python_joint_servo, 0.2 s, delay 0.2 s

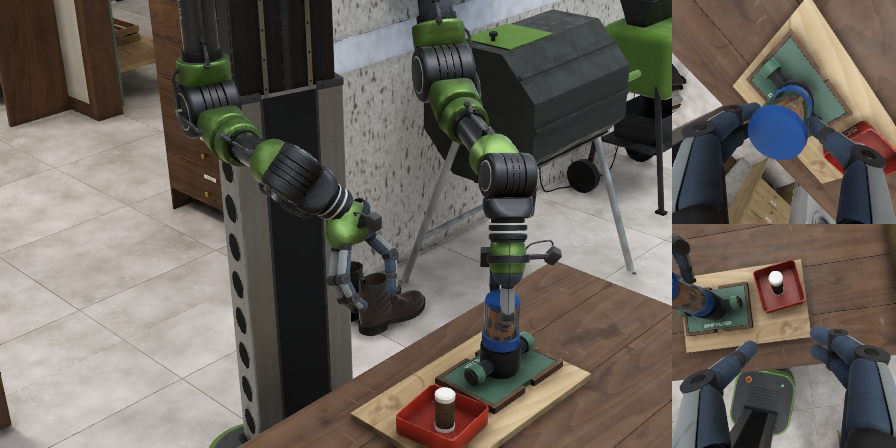R joints -1 -6 101 45 -83 66, 507 -118 1006, 44 12 -89, 25 -97 0, 58, tips 0 -38 146, 12 36 147, -12 37 147. L joints -15 18 68 8 -61 162, 568 89 945, -21 12 -97, 84 -49 -24, 49, tips 0 32 144, 12 -33 146, -12 -34 147. Torso joints 845. Base. Camera 1780 -792 1844, -81 39 -44, 45 89 -4
right.servo_j([-0.025, -0.102, 1.771, 0.792, -1.444, 1.157])
right.gripper.move(0.058)
right.move_thumb(0.000, -0.038, 0.146)
right.move_index(0.012, 0.036, 0.147)
right.move_middle(-0.012, 0.037, 0.147)
left.servo_j([-0.257, 0.308, 1.195, 0.133, -1.062, 2.835])
left.gripper.move(0.049)
left.move_thumb(0.000, 0.032, 0.144)
left.move_index(0.012, -0.033, 0.146)
left.move_middle(-0.012, -0.034, 0.147)
torso.move(0.845)
base.move(0.000, 0.000, 0.000)

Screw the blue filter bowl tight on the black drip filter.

right.servo_j([-0.025, -0.104, 1.773, 0.792, -1.444, 1.157])
right.move_index(0.012, 0.037, 0.147)
left.servo_j([-0.247, 0.323, 1.173, 0.399, -1.267, 2.049])
left.gripper.move(0.034)
left.move_thumb(0.000, -0.001, 0.132)
left.move_index(0.012, -0.005, 0.138)
left.move_middle(-0.012, -0.006, 0.138)
